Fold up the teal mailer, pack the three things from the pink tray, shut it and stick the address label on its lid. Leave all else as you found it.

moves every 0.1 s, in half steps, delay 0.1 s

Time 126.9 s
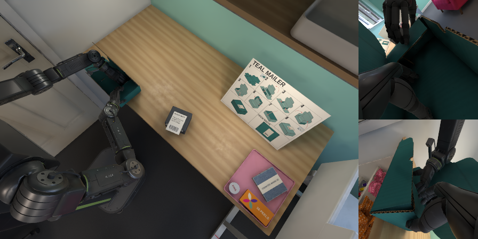C570 R416715364539579548455471584051t513515605i517583606m503575605r489578602l477579590e444680259 L401728396511599507418505557081t511512601i517415606m502415605r489414602l476415588e336663355

R514516514502488500500t499490499m501496500 Lt502498501
Rt500501501i502485499 Lm503510501
R510514503t500505501i501485500
Ri501484501
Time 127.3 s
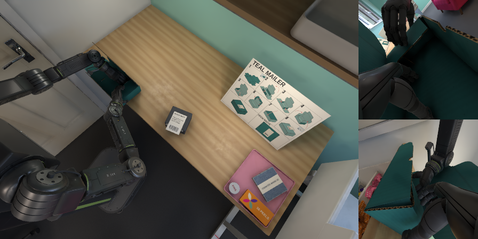C570 R416715367534577553448468580062t512501604i517579603m503572604r489574602l477576592e447678259 L401728396511599506418506557081t512512601i518415605m503415605r489414602l476415588e336663355

Ri501483501 Lm503510502
Ri501482501m501499501
Ri501481501 Lm504510502
Ri501480501m500500501 Li500501501
R510510501i500479501
R510504501494502497500i500478501m500501501
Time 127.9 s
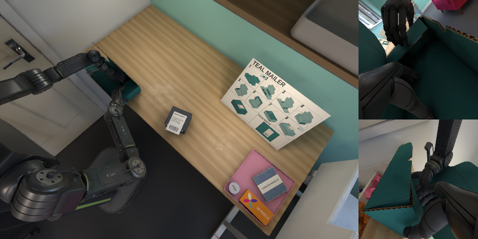C570 R416715367534577554448468579057t513505604i518578604m504571605r489574602l477576592e447678259 L401728396511599506418506557081t512512601i518415605m503415605r489414602l476415588e336663355

R510498501i500477500m500501500
R508494499m500502499 Li500499500m503510501
Ri500479499
Ri500483499
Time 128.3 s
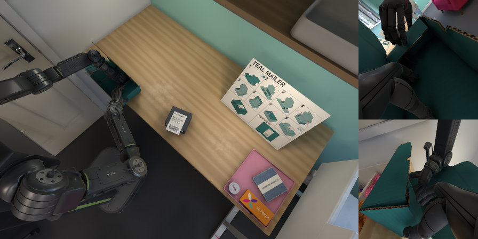C570 R417714367534578553448469580054t513505604i518572606m504572606r489574602l477576592e448678260 L401728396511599506418506557081t512512601i518415606m504414605r489414602l476415588e336663355

Li500498499
Ri500488498
R504506499i501489498 Li500497499
Ri501490499 Li500496498
Ri501491499
Ri501492499 Li500496498m502510501
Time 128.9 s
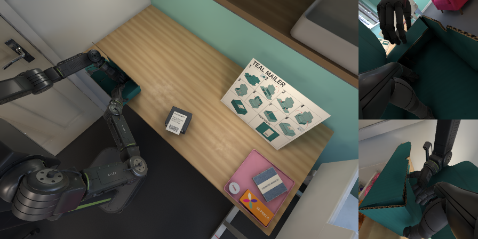C570 R417713367535578552449469580053t513505604i518568606m504574605r489574602l477576592e449677260 L401728396511599506418506557081t513512601i518415606m504415605r489414602l476415588e335663355

R502504498i501493499 Li500496498
R502502498i501494499 Li500495497
R502498498i500495500 Li500494497
R502494498i500496500 Li500493496
Ri500497500 Lt500498501i500492496
Ri500499500 Li501493496
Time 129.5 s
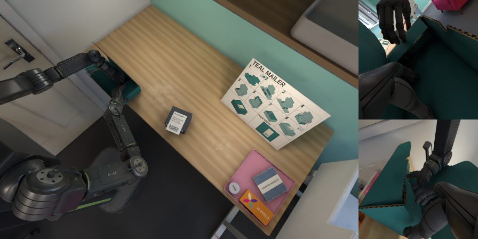C570 R418713367535578552449470580053t513505604i518567605m504574605r489574602l477576592e449677260 L401728396511599506418506557081t513512601i517413605m504415605r489414602l476415588e335663355

Ri500501500 Li500499499
Ri500502500 Lt499498501i500503501
Ri500503500 Li500504501
Ri500504500
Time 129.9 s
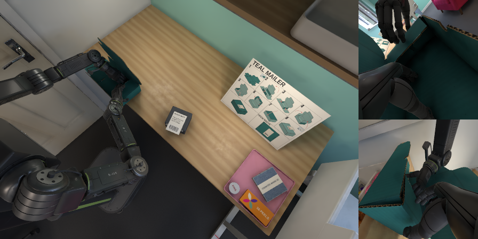C570 R418712367535578551449470580053t513505604i518567605m504574605r489574602l477576592e449677260 L401728396511599506418506557081t512513601i518413605m504415605r489414602l476415588e335663355

Ri500504500 Lm501509502
Ri500504500
Ri500503500
Ri500503500 Li501498499
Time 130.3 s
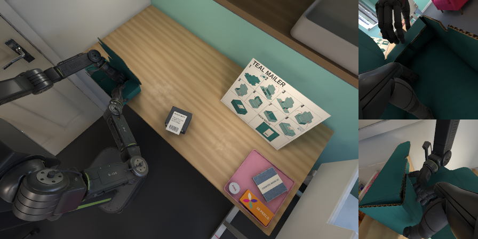C570 R418712367535578551449470581055t513505604i518572605m504574605r489574602l477576592e449677260 L401728396511599506418506557081t512513601i517416606m504415605r489414602l476415588e335663355

hold
Rt500502500i500499500m500498500r500498500l500498500 Li501497498
R501504504506500501500t500507500i500497500l500497500 Li501497498
R503512506512500502500t501518499i500491500m500496500r500495500l500496500 Li501497498
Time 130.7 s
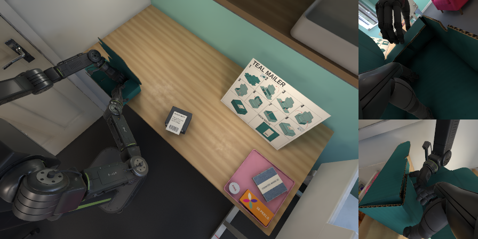C570 R418712367535578551449470581056t513505604i518574605m504573605r489574602l477575592e449677260 L401728396511599506418506557081t512513601i518416606m503415605r489414602l476415588e335663355

R507520511516500500500t502530495i500484499m500492499l500497500 Li501496497m501508501
R509526511516498498500t503533490i500480497m500489498r500494500l500496500e477514489 Li501495497
R510526514507494493500t503533487i500479496m500490498 Li500495496
R512524518494490487500t503521492i500485497m500496499 Li500499500
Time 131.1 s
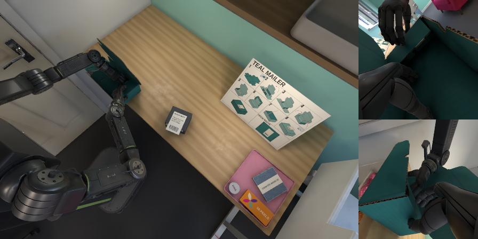C570 R419714368535574557449464578031t513523603i517566605m504565604r489568602l477570592e447679258 L401728396511599506418505557081t512513601i518413604m503415605r489414602l476415588e335663355

R511524522482488481500t503515496i500484497m500495500r500495500l500495500 Li499504502m503506502
R511520522473486478500t503509498r500493500l500492500 Li499507503m504503502
R513522522469484477500t505521491i499483495m500493499 Lt501497501i500504502m504501502
R517522523467484477500t506527487i499485496m500494499 Li500501501m504500502
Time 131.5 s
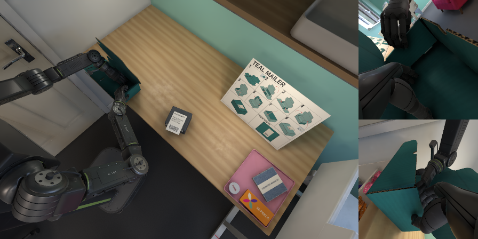C570 R420717370538574555441473576016t511529601i518557603m504558603r489563602l477564592e451675263 L401728396511599507418505557081t511513600i518414605m501420605r489414602l476415588e336662355

R521524523471482478500t507531483i499484495m500491498r500496500l500496500 Lm505499502
R524526528475482478500t506530484i500484496r500495500l500495500
R527530526482486483500i500484495 Lt502498501m506498502
R527532522487492490500 Lm506498501
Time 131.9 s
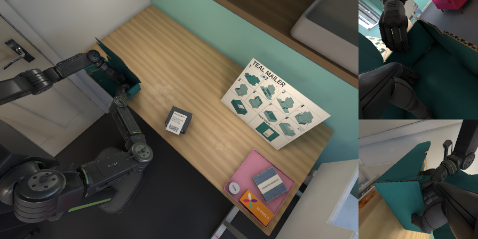C570 R422718371542577548431492572011t512531601i517554603m503554603r489557602l477558592e457666273 L401728396511599507418505556081t511512601i518415605m502419606r489414602l476415588e336662355

R526530516491496495500t505530483 Lm506497501
R525530512i500483494
R525530512494500497500 Lm505498501
R525532512 Lm504498500
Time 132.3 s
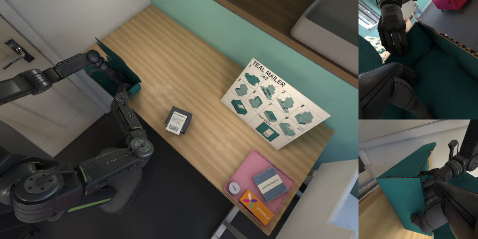C570 R423719373542577547428498569012t513531601i517555603m503555603r489554602l477556592e458663277 L400728396511599507418506556081t511511601i518415605m504416606r489414602l476415588e336662355

R525532512 Lt502500500m504498500
R525532512
R525532512 Lm503498501
R525532510 Lt503500501
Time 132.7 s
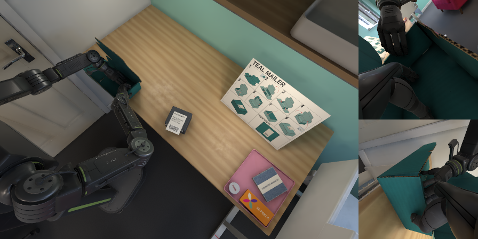C570 R424719373542578547427498569012t513531601i518556603m503555603r489554602l477556592e458663277 L400728396511599507418505557081t511511601i517415605m505415605r489414602l476415588e336662355

hold
R525532510 Lm502498501
hold
Lt504500500
R523532509 Lm502499500
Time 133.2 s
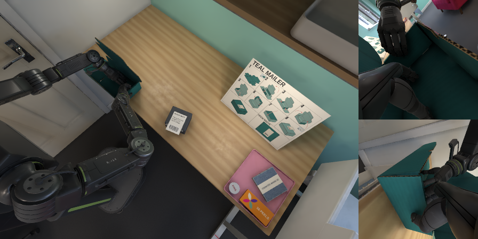C570 R424719373542578547427498569012t513532601i518557603m503556603r489555602l477556592e459662277 L400728396511599507418505557081t511511602i517415605m504415606r489414602l476415588e336662355

Lm501499500
Rr501494498
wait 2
R519526507494500497500
R515520506494498497500 Li501501499
R510512503496496497500 Lt504500500
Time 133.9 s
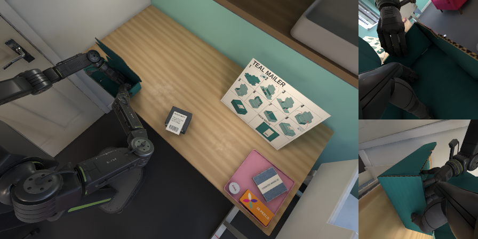C570 R424719373542578547427498568012t513532601i518557604m503556603r490553602l477556592e459662277 L400728396511599507418505557081t512511601i517415605m504415605r489414602l476415588e336662355

R506506503496494497500
R502502502496494497500 Li501501500m500499501
R500500502 Li500502501
R500502502498498498500r500498499 Li500503501
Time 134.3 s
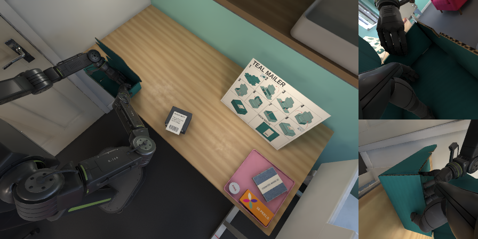C570 R424719373541578548424499566012t514532601i518557604m503556604r490553602l477556592e460661277 L401728396511599506418505557081t513512601i518415604m505415605r489414602l476415588e336662355

hold
Li499502501m498498501
Lt501499500
hold
Li499500500m497498501
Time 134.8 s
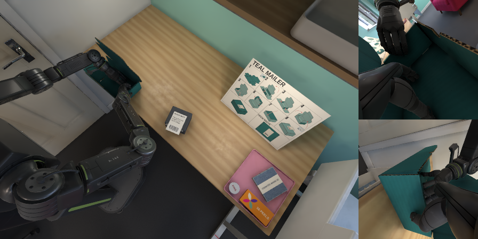C570 R424718373541578548424500565012t514532601i518557604m503555604r490552601l477556592e460660277 L401728396511599506418505558081t513511601i518416605m505415605r489414602l476415588e336662355

Lt500501500
Lt501500501m497498502
Lt501501500
Lt501500501
Lt501499500i500499500m497497501
hold
R502504502499500504500t501516493i499490497m500496498 Li501499500m496497501
R501504504502500512500t500501500i500499500m500499500r500500501
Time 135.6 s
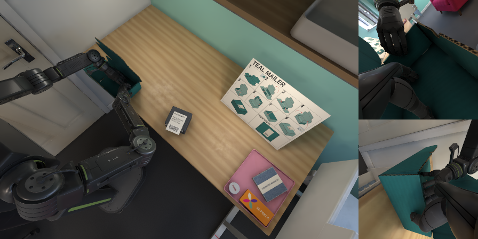C570 R424718373541578548424500565012t514532601i518557604m503555604r490552601l477556592e460660277 L401728396511599506418506558081t513511601i517415605m504415605r489414602l476415588e335662355

R503506506503500521500t500499500i500501500m500501500r500501500l500501500 Lt501501500
R505510509504498527500 Lt501500500
R507516511502498527500m500501500 Lt501501500
R507522511503498523500
